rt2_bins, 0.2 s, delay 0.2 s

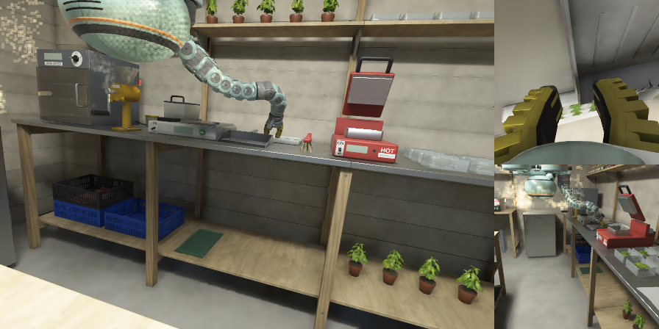R 600 -340 922, 57 19 -80, -12 98 14, 33. Camera -649 -575 1008, 94 27 -20, 29 -95 8

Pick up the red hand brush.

0 120 99 141 102 128 119 76
